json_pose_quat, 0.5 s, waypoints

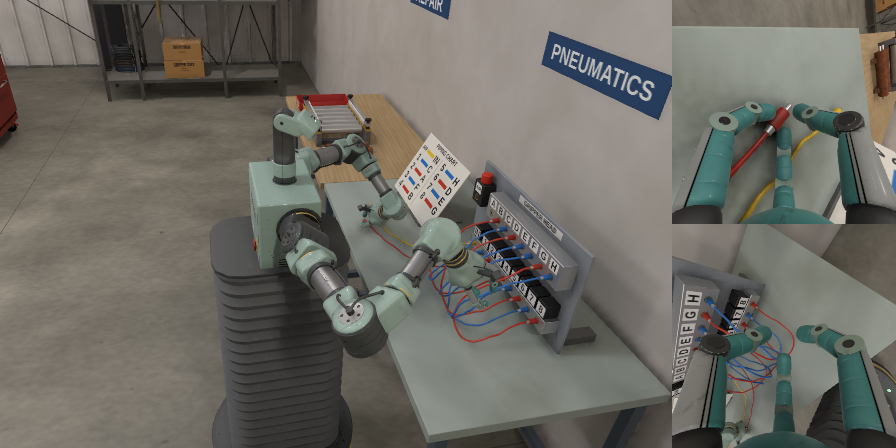R 451 -432 328, 61 0 -79, -79 0 -61, 32, tips 0 -24 146, 21 12 147, -20 12 147. L 426 444 21, -22 74 -64, -18 61 77, 23, tips 0 20 146, 16 -10 146, -17 -10 146. Base. Camera -150 -1290 1112, 21 83 -52, 97 -23 4
{"right": {"position": [0.451, -0.432, 0.328], "rotation": [0.230, -0.669, 0.669, -0.228], "gripper": 0.032, "thumb": [0.000, -0.024, 0.146], "index": [0.021, 0.012, 0.147], "middle": [-0.020, 0.012, 0.147]}, "left": {"position": [0.426, 0.444, 0.021], "rotation": [0.064, 0.131, -0.895, -0.422], "gripper": 0.023, "thumb": [0.000, 0.020, 0.146], "index": [0.016, -0.010, 0.146], "middle": [-0.017, -0.010, 0.146]}, "base": [0.000, 0.000, 0.000]}

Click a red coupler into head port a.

{"right": {"gripper": 0.031, "thumb": [0.000, -0.024, 0.147]}, "left": {"position": [0.426, 0.443, 0.016], "rotation": [0.063, 0.131, -0.895, -0.422], "gripper": 0.000, "thumb": [0.000, 0.008, 0.141], "index": [0.002, -0.001, 0.139], "middle": [-0.003, -0.001, 0.139]}}
